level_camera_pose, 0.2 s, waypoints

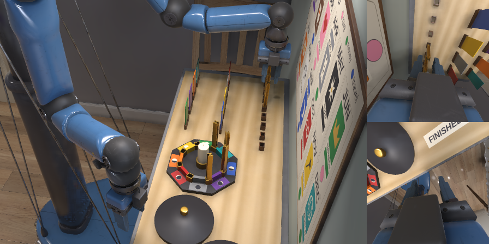R -131 874 586, 0 100 0, -50 0 -87, 54. L 275 836 1082, 0 100 0, -98 0 19, 28. Base. Camera 989, 0 69 72, 100 0 0
R467718397500600500450500413054 L569709521500600500402500519028 B500500500

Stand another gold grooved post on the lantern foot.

L569711520500600500402500518028
